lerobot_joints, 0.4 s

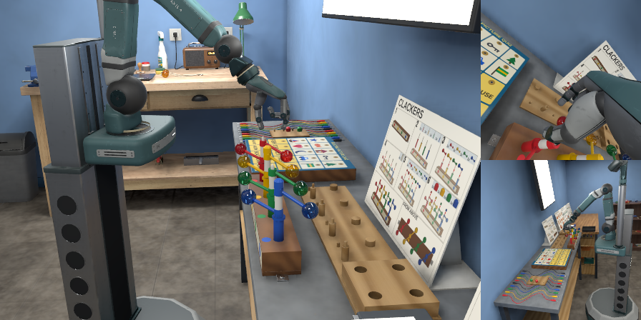R joints 4 -3 135 10 -6, 487 -16 206, 2 -7 -100, 100 2 2, 29, tips 15 16 125, 15 77 126, 6 43 74. Torso joints 618. Base. Camera 657 -1295 541, -19 93 -32, 98 19 -2
{"j1.pos": 3.7, "j2.pos": -2.6, "j3.pos": 134.7, "j4.pos": 9.5, "j5.pos": -6.3, "grip.pos": 30, "thumb_x.pos": 15.0, "thumb_y.pos": 16.3, "thumb_z.pos": 124.7, "index_x.pos": 15.1, "index_y.pos": 77.1, "index_z.pos": 125.5, "middle_x.pos": 6.5, "middle_y.pos": 43.4, "middle_z.pos": 73.9, "t1.pos": 618.3, "forward.pos": 0.0, "left.pos": 0.0, "turn_left.pos": 0.0}

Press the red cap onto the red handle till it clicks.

{"j1.pos": -11.1, "j2.pos": -0.3, "j3.pos": 134.3, "j4.pos": 7.7, "j5.pos": -7.6, "grip.pos": 30, "thumb_x.pos": 15.0, "thumb_y.pos": 16.8, "thumb_z.pos": 124.7, "index_x.pos": 15.9, "index_y.pos": 77.2, "index_z.pos": 125.5, "middle_x.pos": 6.5, "middle_y.pos": 44.1, "middle_z.pos": 73.3, "t1.pos": 618.3, "forward.pos": 0.0, "left.pos": 0.0, "turn_left.pos": 0.0}
